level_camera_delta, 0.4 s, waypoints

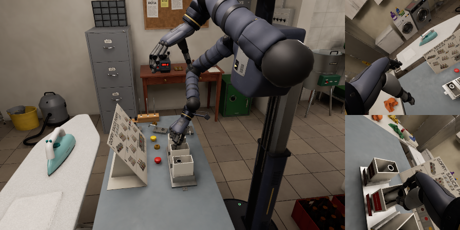R 15 670 967, -16 99 -2, -61 -11 -79, 11, tips 17 29 124, 16 66 125, 7 45 63, -11 43 56, -22 41 51. L -4 196 713, 0 100 0, 99 0 11, 96, tips 15 12 123, 21 -106 124, 4 -106 125, -13 -107 122, -28 -104 102. Base. Camera 807, -1 46 89, 100 2 0

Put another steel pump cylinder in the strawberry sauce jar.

R502510500500500502489t501520493i503480493m500500500r501499500l500500500 L500500500 B500500500
